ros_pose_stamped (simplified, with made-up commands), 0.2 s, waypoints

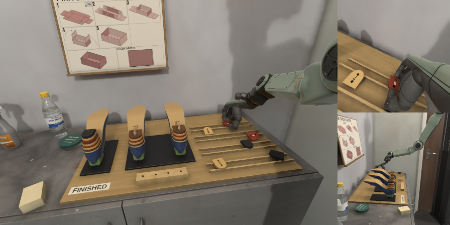R 612 -266 21, 9 24 -97, 93 -37 -1, 25, tips 22 25 129, 22 86 130, 8 52 89, -14 48 80. Base. Camera 144 282 423, 80 -41 -43, -47 -88 -5
pose: {position: {x: 0.6118, y: -0.2658, z: 0.0209}, orientation: {x: -0.821, y: -0.557, z: -0.104, w: 0.074}}
gripper: {position: 0.0249}
thumb: {thumb_x: 0.0223, thumb_y: 0.0251, thumb_z: 0.1286}
index: {index_x: 0.0223, index_y: 0.0860, index_z: 0.1303}
middle: {middle_x: 0.0082, middle_y: 0.0522, middle_z: 0.0891}
ring: {ring_x: -0.0137, ring_y: 0.0484, ring_z: 0.0797}
base: {forward: 0.0000, left: 0.0000, turn_left: 0.000}

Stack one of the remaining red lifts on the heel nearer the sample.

pose: {position: {x: 0.6117, y: -0.2658, z: 0.0209}, orientation: {x: -0.821, y: -0.557, z: -0.104, w: 0.074}}
gripper: {position: 0.0213}
thumb: {thumb_x: 0.0223, thumb_y: 0.0271, thumb_z: 0.1286}
index: {index_x: 0.0233, index_y: 0.0810, index_z: 0.1303}
middle: {middle_x: 0.0083, middle_y: 0.0525, middle_z: 0.0889}
ring: {ring_x: -0.0137, ring_y: 0.0484, ring_z: 0.0798}
base: {forward: 0.0001, left: 0.0000, turn_left: 0.000}
